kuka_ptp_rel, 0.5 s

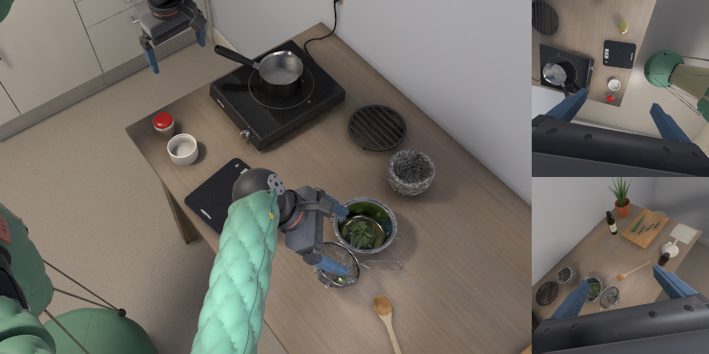R joints -20 115 27 128 67 -79 -85, 672 -488 485, 53 -44 -72, -64 -77 0, 110. L joints 108 34 -81 110 111 -102 -7, 647 41 557, 0 1 -100, -100 -6 0, 110. Torso joints 702. Camera 317 -824 1450, 28 46 -84, 82 -58 -4

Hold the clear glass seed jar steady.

R: PTP_REL {A1 18.63, A2 -7.71, A3 -31.06, A4 5.34, A5 -34.23, A6 34.92, A7 -8.23}
L: PTP_REL {A1 -2.18, A2 -4.85, A3 0.37, A4 -2.72, A5 -2.18, A6 0.70, A7 -22.70}
SET_torso({t1 1.8})
